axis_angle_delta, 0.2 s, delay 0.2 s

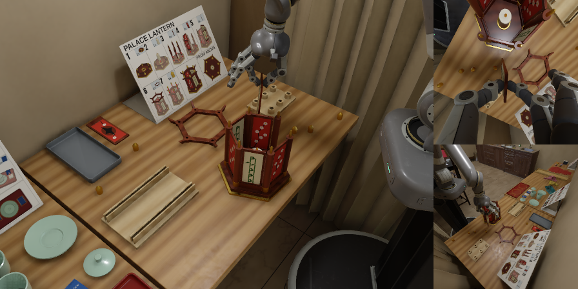R 496 -243 251, 9 1 -100, 99 10 10, 1, tips 0 -15 175, 30 94 176, 0 10 178, -30 95 177. Base. Camera 488 805 969, 10 -71 -69, -99 -15 2

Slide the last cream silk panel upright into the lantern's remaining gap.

position: -8.3 2.1 0.0; rotation: 0.00 0.02 1.00 10.8; gripper: 0.0; thumb: 0.0 0.7 -0.2; index: 0.0 0.0 0.0; middle: 0.0 -1.0 -0.4; ring: 0.0 0.0 -0.1
base: 0.0 0.0 0.0
